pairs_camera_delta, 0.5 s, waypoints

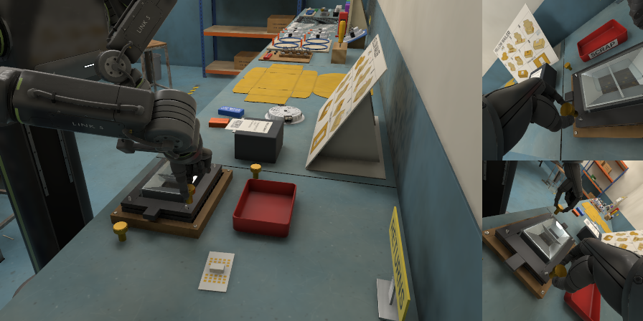R -100 52 708, 1 88 48, 10 -47 88, 11, tips 12 23 104, 12 55 105, 6 37 53, -9 35 47, -18 35 43. L -173 -46 889, 0 88 47, -98 9 -17, 11, tips 14 -23 104, 13 -55 106, 6 -38 53, -9 -36 47, -19 -36 42. Base. Camera 473, -1 -88 -47

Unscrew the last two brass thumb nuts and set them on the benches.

R: position x=+48 y=+19 z=-27 rotation rx=+0.2 ry=+36.3 rz=+19.7 grip=-11 thumb thumb_x=+1 thumb_y=+12 thumb_z=-3 index index_x=+2 index_y=-14 index_z=-4 middle middle_x=+0 middle_y=+0 middle_z=+0 ring ring_x=+1 ring_y=-1 ring_z=+1 little little_x=+0 little_y=+0 little_z=+0 | L: position x=+50 y=-24 z=+36 rotation rx=+0.4 ry=+38.5 rz=+20.9 grip=-11 thumb thumb_x=+0 thumb_y=-14 thumb_z=-4 index index_x=+2 index_y=+16 index_z=-5 middle middle_x=+0 middle_y=+0 middle_z=+0 ring ring_x=+0 ring_y=+0 ring_z=+0 little little_x=+0 little_y=+0 little_z=+0 | base forward=+0 left=+0 turn_left=+0.0
